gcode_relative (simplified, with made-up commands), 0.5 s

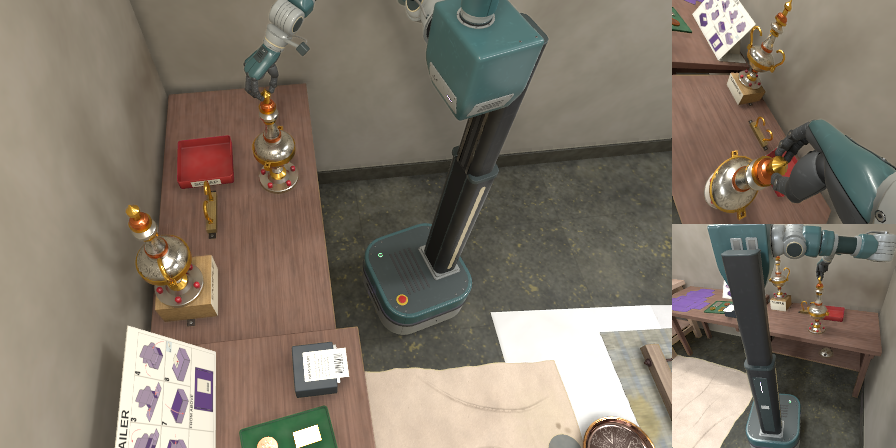R 473 -307 1130, 0 0 -100, 97 26 0, 22, tips 15 26 124, 24 63 125, 6 63 125, -10 42 57, -22 42 51. Base. Camera 669 761 2165, -19 -48 -86, -93 36 0

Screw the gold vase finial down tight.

G91 G1 X0.5 Y-0.4 Z-0.4 A0.1 B0.0 C-46.7 S7.3
